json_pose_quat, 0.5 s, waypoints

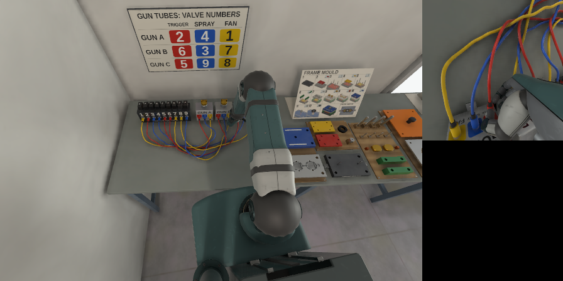R 668 -123 47, 60 -59 -54, -1 67 -74, 6, tips 18 31 106, 18 63 108, 7 41 73. Base. Head -10 59. Camera 7 161 948, 51 -9 -86, -17 -98 0
{"arm": {"position": [0.668, -0.123, 0.047], "rotation": [0.286, -0.132, 0.869, -0.383], "gripper": 0.006, "thumb": [0.018, 0.031, 0.106], "index": [0.018, 0.063, 0.108], "middle": [0.007, 0.041, 0.073]}, "base": [0.000, 0.000, 0.000], "head": [-0.174, 1.030]}

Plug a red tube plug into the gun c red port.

{"arm": {"position": [0.658, -0.126, 0.045], "rotation": [0.313, -0.172, 0.845, -0.398], "gripper": 0.002, "thumb": [0.018, 0.032, 0.107], "index": [0.019, 0.056, 0.108], "middle": [0.006, 0.044, 0.075]}}
